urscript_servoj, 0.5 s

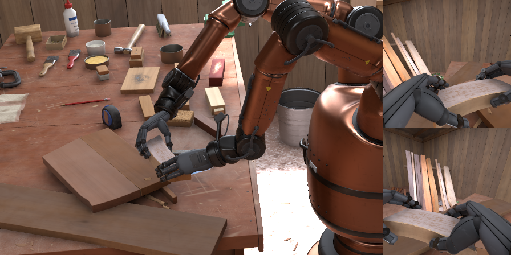R joints -4 70 11 72 74 25 -76, 606 137 152, -19 71 -68, 91 38 15, 44, tips 13 9 105, 18 66 105, 3 65 105, -10 64 102. L joints 10 44 -11 120 -21 -51 49, 562 211 149, 52 -57 -64, -80 -58 -14, 70, tips 13 2 105, 18 -81 106, 3 -81 105, -10 -81 102. Torso joints 238. Camera 462 1541 985, 3 -88 -48, -100 -1 -6
servoj([-0.0629, 1.2197, 0.1855, 1.2610, 1.2958, 0.4415, -1.3247]) # right
rq_move(116) # right
set_thumb([0.013, 0.009, 0.105]) # right
set_index([0.018, 0.066, 0.105]) # right
set_middle([0.003, 0.065, 0.105]) # right
set_ring([-0.010, 0.064, 0.102]) # right
servoj([0.1738, 0.7651, -0.1873, 2.0979, -0.3745, -0.8850, 0.8481]) # left
rq_move(32) # left
set_thumb([0.013, 0.002, 0.105]) # left
set_index([0.018, -0.081, 0.106]) # left
set_middle([0.003, -0.081, 0.105]) # left
set_ring([-0.010, -0.081, 0.102]) # left
set_torso([0.238])

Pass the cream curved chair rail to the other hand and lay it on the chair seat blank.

servoj([-0.0624, 1.2189, 0.1856, 1.2617, 1.2960, 0.4428, -1.3239]) # right
rq_move(163) # right
set_thumb([0.017, 0.047, 0.094]) # right
set_index([0.017, 0.043, 0.099]) # right
set_middle([0.004, 0.055, 0.102]) # right
set_ring([-0.010, 0.059, 0.101]) # right
servoj([0.1737, 0.7681, -0.1868, 2.0950, -0.3722, -0.8854, 0.8474]) # left
rq_move(69) # left
set_thumb([0.013, -0.005, 0.105]) # left
set_index([0.018, -0.073, 0.106]) # left
set_middle([0.003, -0.072, 0.105]) # left
set_ring([-0.010, -0.072, 0.102]) # left
